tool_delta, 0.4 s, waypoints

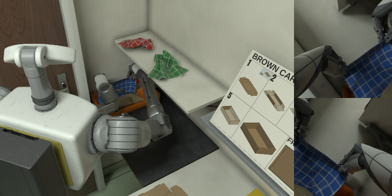R -106 981 1395, -37 78 51, -45 -63 64, 0, tips 17 43 136, 26 56 136, 6 54 135, -11 52 132. L -263 982 1303, -23 81 55, 31 59 -75, 0, tips 17 -43 135, 25 -55 136, 6 -52 136, -11 -51 131. Base. Camera 1108, 0 64 77, 100 1 0

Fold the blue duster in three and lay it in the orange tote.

R499500518507499500501t503520493i497488496m500496498r500500500 L498499519494500500500t503482494i498511496m500505498r500499500 B500500500
